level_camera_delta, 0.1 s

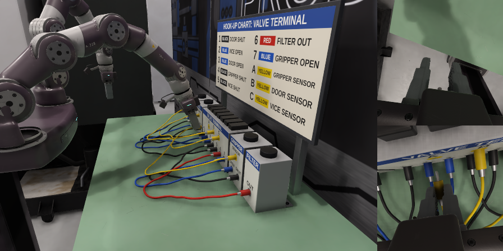R 25 342 915, 34 94 8, 22 1 -97, 12. L -403 284 1203, 0 100 1, 41 1 -91, 30. Base. Camera 448, 0 35 94, 100 1 0

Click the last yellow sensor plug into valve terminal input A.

R503500500500500500488 L500500500
